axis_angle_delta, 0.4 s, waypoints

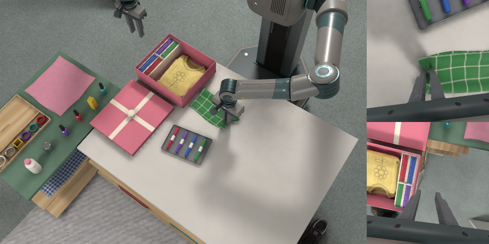R 566 -419 198, 0 0 -100, 3 -100 0, 39. L 637 109 13, 0 -2 -100, -4 -100 2, 11. Base. Camera 1302 512 1527, -32 -33 -89, -59 80 -8

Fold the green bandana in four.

right position: 0.0 0.0 0.0
left position: -0.1 -0.5 -0.1; rotation: 0.69 0.72 -0.01 0.1; gripper: 0.8
base: 0.0 0.0 0.0
